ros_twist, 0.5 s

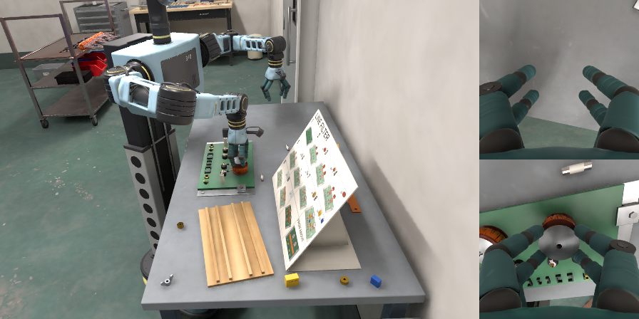R 341 -20 65, 0 0 -100, 31 -95 0, 35, tips 19 -25 130, 19 26 131, -19 26 131, -19 -25 130. L 299 401 150, 0 0 -100, -69 -73 0, 56, tips 18 36 131, 19 -36 131, -19 -36 131, -19 35 131. Base. Camera 882 -922 713, -44 73 -53, 87 48 -6

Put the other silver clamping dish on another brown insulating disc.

right_twist: {linear: {x: 0.000, y: 0.001, z: -0.016}, angular: {x: 0.00, y: 0.00, z: 0.00}}
right_gripper: {position: 0.020}
right_thumb: {thumb_x: 0.000, thumb_y: 0.000, thumb_z: 0.000}
right_index: {index_x: 0.000, index_y: 0.000, index_z: 0.000}
right_middle: {middle_x: 0.000, middle_y: 0.000, middle_z: 0.000}
right_ring: {ring_x: 0.000, ring_y: 0.000, ring_z: 0.000}
left_twist: {linear: {x: 0.000, y: 0.000, z: 0.000}, angular: {x: 0.00, y: 0.00, z: 0.00}}
left_gripper: {position: 0.056}
left_thumb: {thumb_x: 0.000, thumb_y: 0.000, thumb_z: 0.000}
left_index: {index_x: 0.000, index_y: 0.000, index_z: 0.000}
left_middle: {middle_x: 0.000, middle_y: 0.000, middle_z: 0.000}
left_ring: {ring_x: 0.000, ring_y: 0.000, ring_z: 0.000}
cmd_vel: {linear: {x: 0.000, y: 0.000}, angular: {z: 0.000}}
